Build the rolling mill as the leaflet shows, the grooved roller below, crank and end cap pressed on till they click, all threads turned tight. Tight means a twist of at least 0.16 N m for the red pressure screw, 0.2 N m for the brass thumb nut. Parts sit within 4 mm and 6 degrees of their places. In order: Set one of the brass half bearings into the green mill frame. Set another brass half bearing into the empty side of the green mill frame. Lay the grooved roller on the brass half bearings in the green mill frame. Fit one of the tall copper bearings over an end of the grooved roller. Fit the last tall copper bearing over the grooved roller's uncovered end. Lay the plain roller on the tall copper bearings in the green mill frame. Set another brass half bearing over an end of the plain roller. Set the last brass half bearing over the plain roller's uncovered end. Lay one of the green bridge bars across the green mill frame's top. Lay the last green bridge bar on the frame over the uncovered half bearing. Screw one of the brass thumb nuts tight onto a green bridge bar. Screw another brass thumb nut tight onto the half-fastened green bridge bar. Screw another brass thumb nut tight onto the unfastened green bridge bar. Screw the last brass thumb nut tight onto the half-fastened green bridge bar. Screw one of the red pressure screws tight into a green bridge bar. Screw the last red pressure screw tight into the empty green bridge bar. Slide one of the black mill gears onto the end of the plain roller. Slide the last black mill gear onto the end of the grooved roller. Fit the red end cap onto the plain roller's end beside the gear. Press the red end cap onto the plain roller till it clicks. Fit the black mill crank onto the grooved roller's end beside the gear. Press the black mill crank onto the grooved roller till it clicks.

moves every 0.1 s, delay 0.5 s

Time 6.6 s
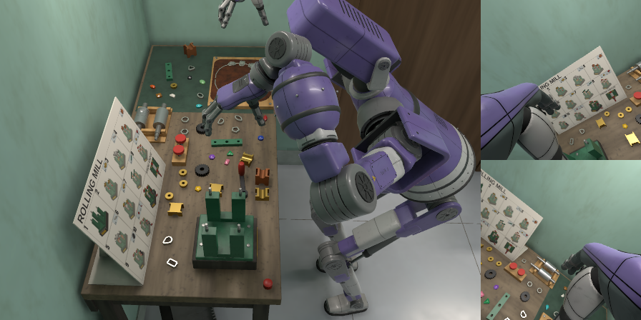C548 R502670535500600500400500494096t515488623i521606624m504606625r487607622e547667593 L496673436500600500600500506096t515512623i521394624m504394625r487393622e546662377

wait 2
R500502497498500499500
R501504493495499498500
R502506489491498497500
R504508484488498495500
R506509479484498493500e503508505
R508509475480499490500e505508506
R511508472476499488500e505510506
R514505469472500485500e506512507
R516500467469502482500e507514508
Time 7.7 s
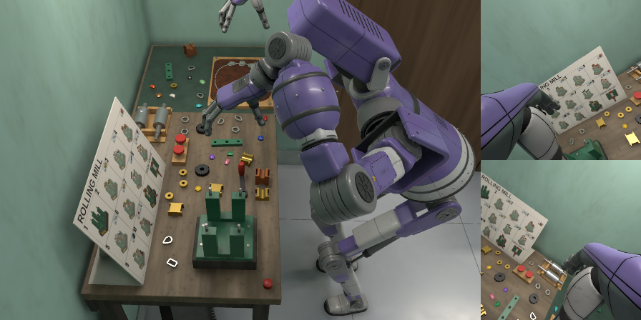C548 R503672531503600491400503493096t515488623i521606624m504606625r487607622e547669593 L496673436500600500600500506096t515512623i521394624m504394625r487393622e546662377

R518494466466504477500e507515508
R518487468463505473500e509517509
R516479472461507469500e511516509
R511471479459509464500e514517510
R504463486457511458500
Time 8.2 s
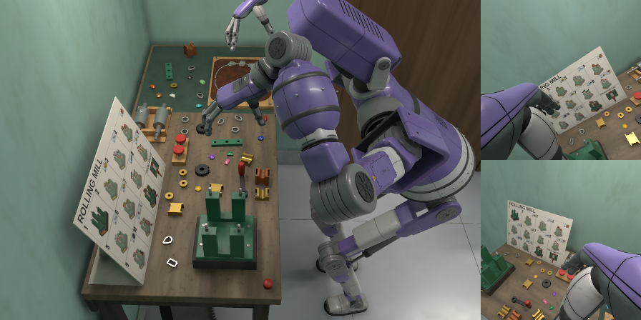C548 R509675516523585453403519487096t515488623i521606624m504606625r487607622e549673596 L496673436500600500600500506096t515512623i521394624m504394625r487393622e546662377

R494459496456513453500
R481459507455514449500
R468463518455515445500
R457471528455514442500
R451482533456511441500
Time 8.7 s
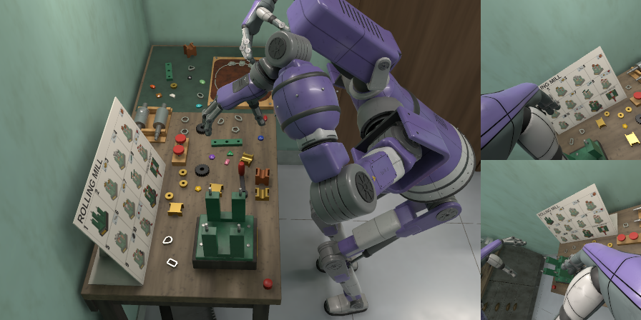C548 R518662499543517411421555472096t515488623i521606624m504606625r487607622e554681600 L496673436500600500600500506096t515512623i521394624m504394625r487393622e546662377

R448495533459508442500
R449507528462506444500
R451519523464504444500
R454532518466503445500
R460542514469503447500
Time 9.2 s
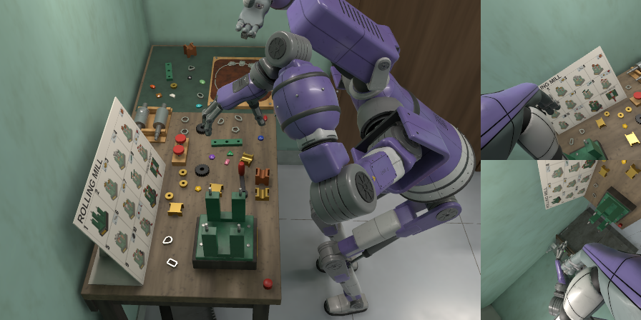C548 R501640508488427432475568431096t515488623i521606624m504606625r487607622e562689604 L496673436500600500600500506096t515512623i521394624m504394625r487393622e546662377

R467553509471503446500e494500499
R477560504474503447500e493503499
R487566499476503446500e494503498
R497565497478503447500e495502498
R505564496481504448500
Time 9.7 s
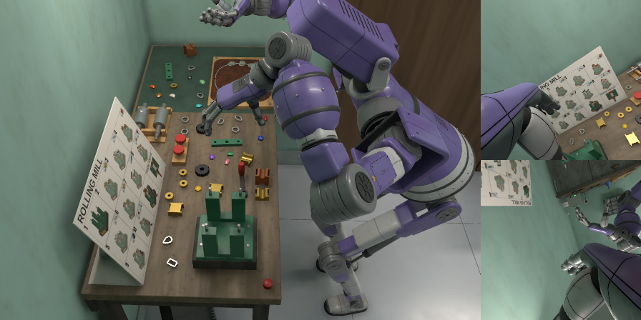C548 R473650522414452483513513402096t515488623i521606624m504606625r487607622e562691604 L496673436500600500600500506096t515512623i521394624m504394625r487393622e546662377

R510560497484507449500
R513548501489509453500
R513535507494509459500
R513523510498509466500
R512515512500509471500
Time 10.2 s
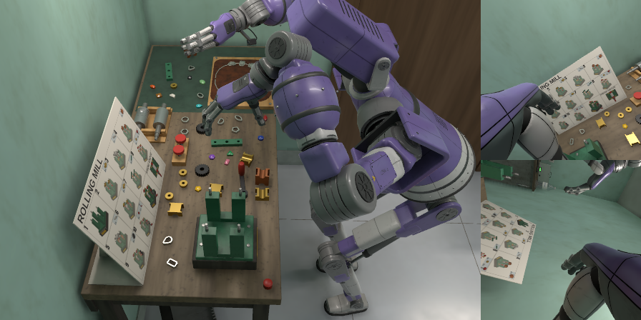C548 R464682524405531492496465406096t515488623i521606624m504606625r487607622e559691603 L496673436500600500600500506096t515512623i521394624m504394625r487393622e546662377

R512509511501508476500e492492496 Le500500500
R512505510502507479500e493491496
R512503509502506482500e494493496
R511501507502504484500e494496497
R510501506502503487500e495496497
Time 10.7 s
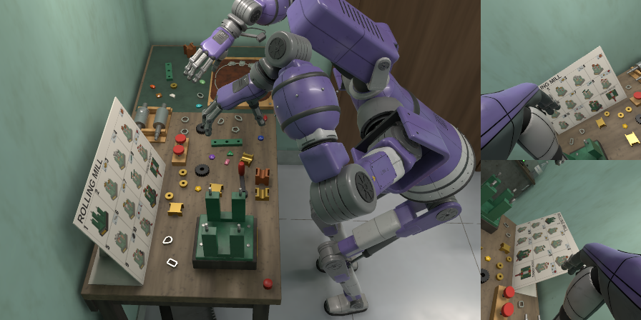C548 R473708526458590493451471418096t515488623i521606624m504606625r487607622e554691601 L496673436500600500600500506096t515512623i521394624m504394625r487393622e546662377

R508499505502503490500
R507499503501502493500
R504499502500501495500
R502500501
hold
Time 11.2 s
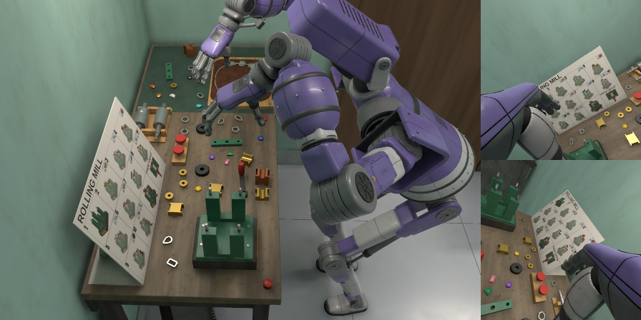C548 R480710531491600498436493424096t515488623i521606624m504606625r487607622e551688599 L496673436500600500600500506096t515512623i521394624m504394625r487393622e546662377

hold
hold
B500499506
B499497521
B498494540
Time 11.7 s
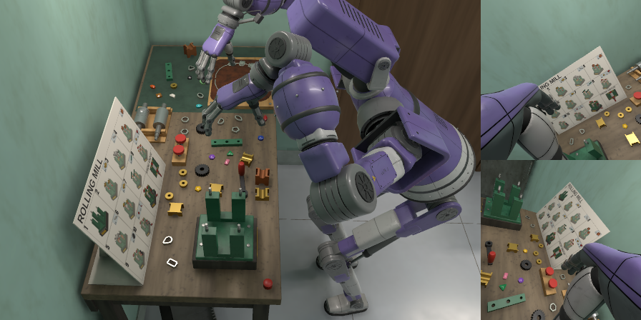C548 R483710533500600499434500425096t515488623i521606624m504606625r487607622e549687599 L496673436500600500600500506096t515512623i521394624m504394625r487393622e546662377

B497492555
B497491563
B496491565
B497492561
B497493549
B499496532
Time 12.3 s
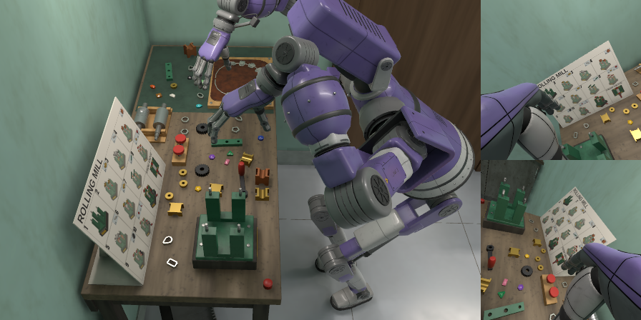C548 R481710527500600500438500422096t515488623i521606624m504606625r487607622e543687596 L499673431500600500599500511096t515512623i521394624m504394625r487393622e552662374

B499498514
hold
hold
hold
hold
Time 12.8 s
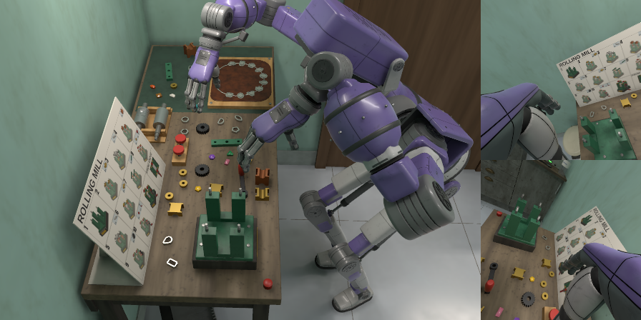C548 R475710501500600500457500410096t515488623i521606624m504606625r487607622e521687584 L515673412500600500594500534096t515512623i521394624m504394625r487393622e578662369

R501502500500499500500
R507510499500493500500t500506501i500494501m500494500r500494500
R514521498500485500500t500511501i500489501m500488500r500488500
R521531498500476500500t500511501i500488501m500488500r500488500
R525537499500468500500t500512500i500488500m500488500r500488500
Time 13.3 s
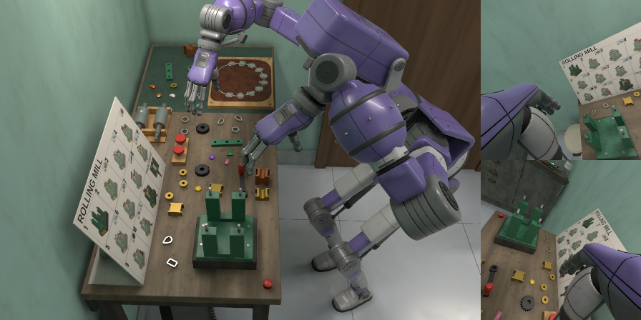C548 R475710500500600500458500409096t515488623i521606624m504606625r487607622e519687583 L516673412500600500594500535096t515512623i521394624m504394625r487393622e581662369

R525539499500464500500t500512500i500489500m500488500r500488500
R524539499500461500500t500512500i500489500m500488500r500488500
R523536499500460500500t500512500i500489500m500488500r500488500e491509492
R523536499500460500500t500511500i500495500m500497500r500495500
R522536499500460500500t500499500i500499500m500499500
